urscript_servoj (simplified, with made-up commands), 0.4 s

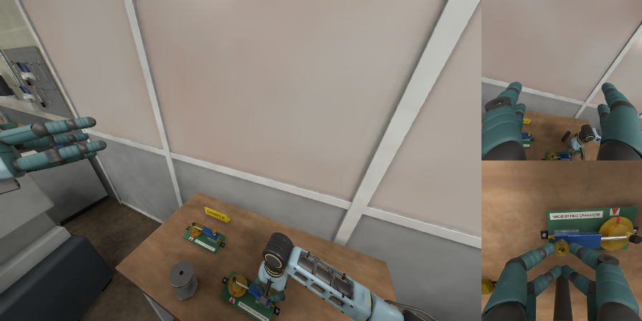R joints 27 31 -53 107 40 -98 -4, 390 -118 88, 0 1 -100, 52 85 1, 17, tips 19 -16 131, 19 17 131, -19 5 128, -19 -6 127. L joints 31 40 31 132 -90 82 -67, 429 258 620, 74 -67 -7, -59 -70 41, 112, tips 19 66 131, 19 -66 131, -19 -66 131, -19 66 131. Torso joints 749. Base. Camera 144 -4 736, 86 -5 -50, -6 -100 0
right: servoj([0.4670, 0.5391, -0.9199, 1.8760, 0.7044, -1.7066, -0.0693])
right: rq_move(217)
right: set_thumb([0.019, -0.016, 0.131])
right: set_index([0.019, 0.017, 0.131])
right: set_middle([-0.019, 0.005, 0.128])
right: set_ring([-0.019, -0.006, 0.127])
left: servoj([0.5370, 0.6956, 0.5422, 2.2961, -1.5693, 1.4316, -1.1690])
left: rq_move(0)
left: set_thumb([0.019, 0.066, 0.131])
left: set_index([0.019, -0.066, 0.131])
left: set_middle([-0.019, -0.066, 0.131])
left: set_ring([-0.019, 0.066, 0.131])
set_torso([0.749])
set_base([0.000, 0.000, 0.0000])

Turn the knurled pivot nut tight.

right: servoj([0.2317, 0.4350, -0.6911, 1.9559, 0.5002, -1.8201, 0.9016])
right: rq_move(251)
right: set_thumb([0.019, -0.005, 0.127])
right: set_index([0.019, -0.002, 0.124])
right: set_middle([-0.019, -0.003, 0.124])
right: set_ring([-0.019, 0.000, 0.124])
set_base([0.000, 0.000, -0.0001])
